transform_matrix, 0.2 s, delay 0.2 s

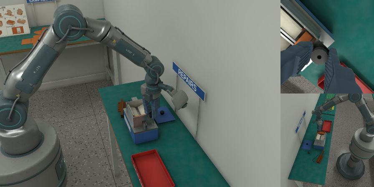R 604 89 153, 0 1 -100, 62 -78 0, 25. Base. Camera 438 -901 898, 9 84 -53, 99 -13 -3
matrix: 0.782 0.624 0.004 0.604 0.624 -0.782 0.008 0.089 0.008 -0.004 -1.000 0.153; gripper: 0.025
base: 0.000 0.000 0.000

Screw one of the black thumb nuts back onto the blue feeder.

matrix: 0.927 0.374 0.000 0.601 0.374 -0.927 0.001 0.087 0.000 -0.001 -1.000 0.153; gripper: 0.020
